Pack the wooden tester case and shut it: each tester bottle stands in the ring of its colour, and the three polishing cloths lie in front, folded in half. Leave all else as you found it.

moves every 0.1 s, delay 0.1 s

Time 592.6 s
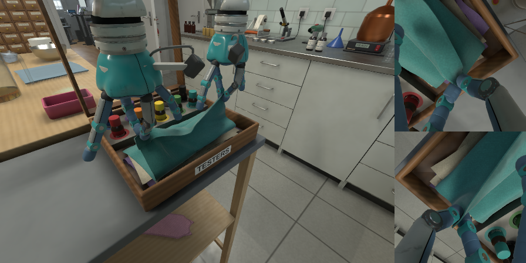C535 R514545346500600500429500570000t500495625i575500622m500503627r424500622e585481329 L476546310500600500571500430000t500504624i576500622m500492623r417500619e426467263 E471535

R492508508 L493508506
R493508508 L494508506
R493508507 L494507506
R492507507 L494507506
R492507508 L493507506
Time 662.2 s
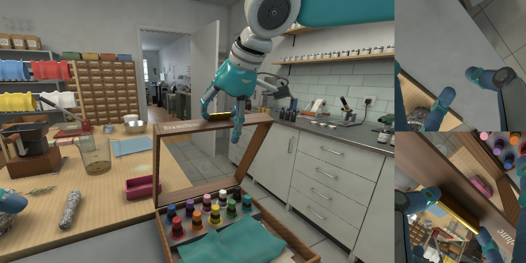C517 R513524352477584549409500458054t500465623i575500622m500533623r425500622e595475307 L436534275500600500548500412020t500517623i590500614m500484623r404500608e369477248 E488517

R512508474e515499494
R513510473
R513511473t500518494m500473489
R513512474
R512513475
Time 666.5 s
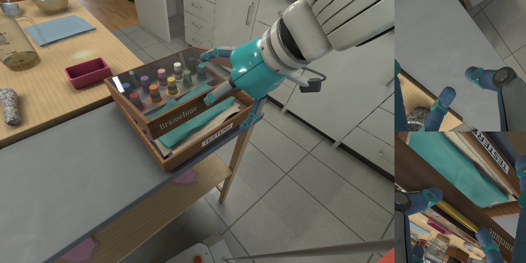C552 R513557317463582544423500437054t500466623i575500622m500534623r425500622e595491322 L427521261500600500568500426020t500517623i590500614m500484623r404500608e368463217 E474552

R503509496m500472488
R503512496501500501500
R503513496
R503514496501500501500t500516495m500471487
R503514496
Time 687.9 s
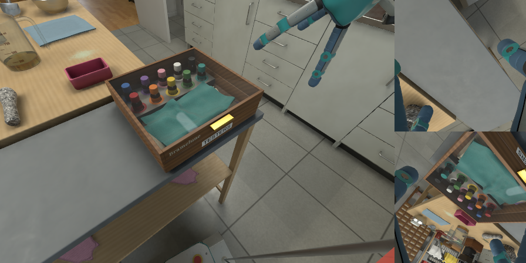C552 R536536328461579548422499437109t500438623i596500608m500561623r404500608e605537268 L424520252500600500568500426099t500556623i590500614m500444623r404500608e365461209 E474552

done
